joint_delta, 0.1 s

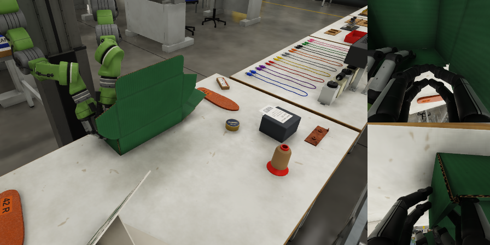R joints -5 -18 36 85 156 88 67, 542 -144 44, 50 8 -86, -6 100 5, 8, tips 18 2 145, 18 26 145, -18 21 145, -18 -1 146. L joints -30 23 30 51 40 -99 -123, 585 -144 102, 22 -32 -92, 97 -3 24, 0, tips 17 6 146, 18 -5 144, -18 -7 148, -18 6 148. Torso joints 791. Base. Camera 1258 -470 663, -55 58 -60, 71 70 3

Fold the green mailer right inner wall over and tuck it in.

R501504501497501505497496t500503499i500499500m501495498r500507496 L503517460470490546470501t501475484i500529480m500538473r500464474 T498 B500500500
